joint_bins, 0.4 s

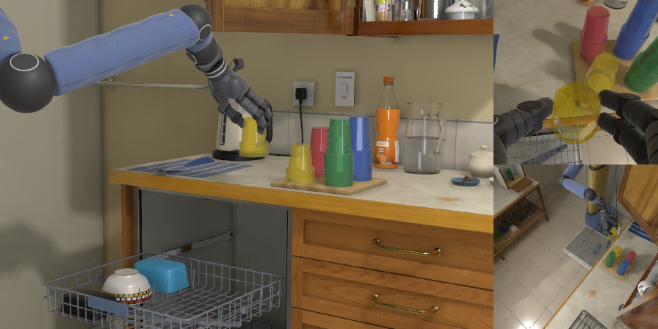R joints -12 54 29 105 -65 -27 164, 686 -726 521, 68 0 -73, 0 -100 0, 51, tips 0 -37 176, 15 36 178, -15 37 178. Torso joints 916. Base. Camera -793 -2106 694, 72 68 -14, 69 -73 1

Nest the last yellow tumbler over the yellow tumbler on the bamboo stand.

169 150 92 96 129 141 129 62 128 128 128 128 128 128 128 128 128 130 128 128 128
